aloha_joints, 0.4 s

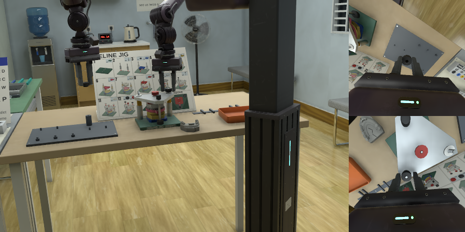R joints 88 19 -126 105 -55 -11 -123, 367 -73 127, 0 0 -100, 90 43 0, 34. L joints 82 46 -101 92 -73 -6 121, 489 235 196, 0 0 -100, 24 97 0, 25. Torso joints 898. Base. Camera -602 1089 413, 61 -75 -26, -78 -62 -5
[1.430, 0.807, -1.759, 1.609, -1.277, -0.111, 2.120, 0.23, 1.533, 0.334, -2.194, 1.828, -0.960, -0.189, -2.139, 0.31, 0.898, 0.000, 0.000, 0.000]

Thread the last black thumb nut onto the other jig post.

[1.430, 0.807, -1.759, 1.610, -1.278, -0.112, 2.121, 0.14, 1.585, 0.298, -2.259, 1.839, -0.901, -0.157, -2.723, 0.00, 0.898, 0.000, 0.000, 0.000]
